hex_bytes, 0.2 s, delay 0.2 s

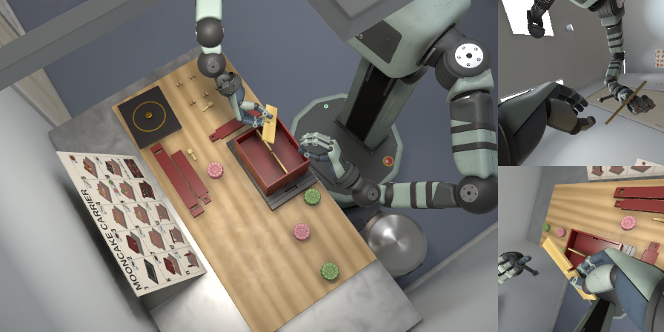R 17 1116 519, 95 21 -23, -30 83 -47, 0, tips 14 34 104, 17 47 103, 3 45 101, -11 56 102. L 103 1084 431, -96 6 27, -8 87 -49, 20, tips 13 -23 104, 18 -55 105, 4 -55 105, -10 -56 102. Base. Camera 1351, -3 94 33, 100 3 0

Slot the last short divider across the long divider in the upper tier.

8828058C98AD88182FFFF8008008008008008008008008008008008007FD7FA80C80580B80CC0D800800800800800800800800800800800800800800800
